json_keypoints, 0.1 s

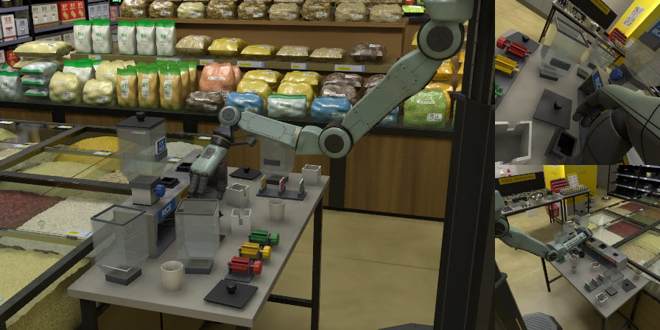R 663 -273 819, 1 0 -100, 83 56 1, 65, tips 19 14 149, 31 98 150, 8 98 150, -14 49 80. Base. Camera 1031 1436 1512, -26 -91 -32, -96 28 -1
{"arm": {"points": [662.5, -273.0, 938.7, 628.2, -296.8, 818.4, 698.5, -249.3, 818.9], "thumb": [19.2, 14.1, 148.7], "index": [30.7, 98.1, 150.3], "middle": [8.1, 98.0, 150.0], "ring": [-13.8, 48.7, 79.5]}, "base": [0.0, 0.0, 0.000]}

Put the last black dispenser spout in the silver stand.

{"arm": {"points": [664.2, -274.7, 930.5, 631.5, -300.9, 810.3, 698.6, -248.4, 810.8], "thumb": [19.2, 13.8, 149.2], "index": [30.6, 98.3, 150.3], "middle": [8.1, 98.1, 150.0], "ring": [-13.7, 48.7, 79.6]}}
